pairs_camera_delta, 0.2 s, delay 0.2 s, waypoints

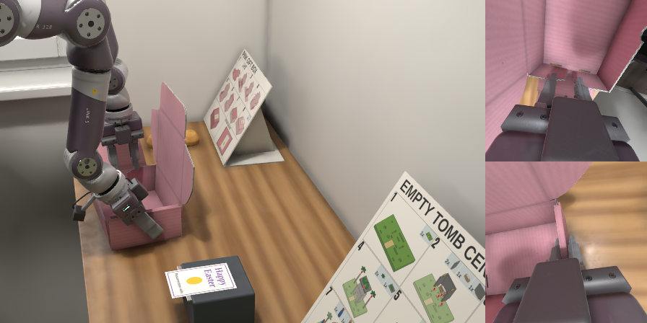R -186 140 1431, 53 64 56, 37 42 -83, 13. L -270 11 1577, 5 88 48, -93 22 -31, 37. Base. Camera 1673, 1 -89 -46

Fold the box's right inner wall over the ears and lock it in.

R: position x=+0 y=+8 z=+2 rotation rx=+0.5 ry=-0.8 rz=+0.0 grip=-2 | L: position x=+1 y=+5 z=+3 rotation rx=-0.8 ry=-0.8 rz=+1.1 grip=+1 | base forward=+0 left=+0 turn_left=+0.0
